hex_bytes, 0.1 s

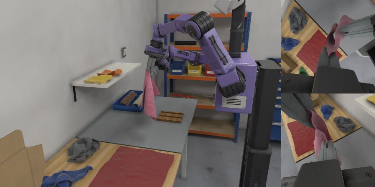R 49 350 1376, -59 52 -61, -75 -8 66, 2. L 41 300 1322, -28 96 -2, 93 28 25, 5. Base. Camera 732, -1 32 95, 100 3 0

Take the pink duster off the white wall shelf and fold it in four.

7F37E57D684D7D87BDF107FE8137F67F58298BEF74800800800
